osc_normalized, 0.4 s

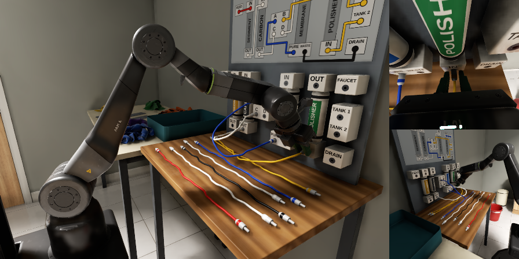R 745 -214 890, 64 0 -77, 0 -100 0, 22. Base. Camera 94 -628 1171, 47 83 -29, 87 -50 -1

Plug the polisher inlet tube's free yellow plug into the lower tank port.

[-0.050, 0.007, 0.038, 0.000, 0.000, 0.000, 0.53, -0.002, 0.000, 0.000]
